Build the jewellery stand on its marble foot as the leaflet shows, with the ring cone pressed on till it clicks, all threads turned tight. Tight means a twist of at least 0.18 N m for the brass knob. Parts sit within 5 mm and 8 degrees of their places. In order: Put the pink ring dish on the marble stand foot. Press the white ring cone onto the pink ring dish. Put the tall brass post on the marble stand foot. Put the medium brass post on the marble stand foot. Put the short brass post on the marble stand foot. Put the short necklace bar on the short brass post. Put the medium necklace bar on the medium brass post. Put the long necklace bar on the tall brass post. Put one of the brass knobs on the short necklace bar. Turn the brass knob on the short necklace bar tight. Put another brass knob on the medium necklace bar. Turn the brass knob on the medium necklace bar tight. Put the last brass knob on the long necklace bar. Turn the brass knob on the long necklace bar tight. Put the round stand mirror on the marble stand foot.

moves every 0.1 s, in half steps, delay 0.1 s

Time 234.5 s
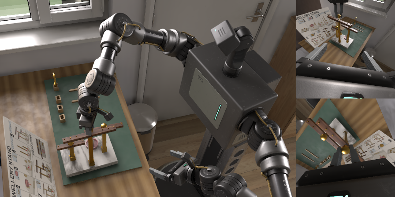C549 R470799456500600500483500401024e492714514 L540788419431546556567513573110e635761339

hold
R502504504
R503508505
R502508504
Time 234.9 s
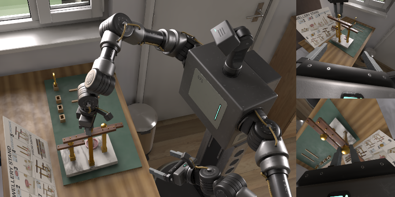C549 R470799456500600500483500401024e491714514 L540788419431546556567513573110e635761339

R499506503
R500510500
R500512500
R501512502
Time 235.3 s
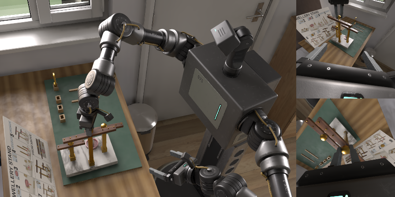C549 R470801456500600499483499401024e491715515 L540788419431546556567513573110e635761339

hold
hold
R498512501502500499500
R498510501
